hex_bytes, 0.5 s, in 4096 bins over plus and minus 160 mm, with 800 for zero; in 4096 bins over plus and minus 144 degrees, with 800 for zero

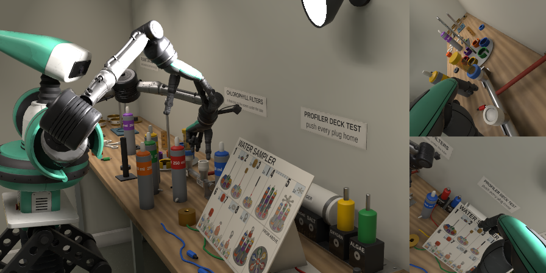R -54 237 1321, 0 100 0, 91 0 41, 96, tips 15 -12 123, 21 106 124, 4 106 125, -13 107 122, -28 104 102. L -32 476 1747, -9 100 -2, 41 2 -91, 96, tips 15 12 123, 23 -106 124, 6 -106 126, -10 -40 66, -22 -39 60. Base. Camera 623, -1 23 97, 100 4 0

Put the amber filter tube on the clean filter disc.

8008008008008008000008008008008008008008008008008008008008008008007CA73440581381B93D4B87FF74180B80B8F78047FF9047FB800800800800800800800800800
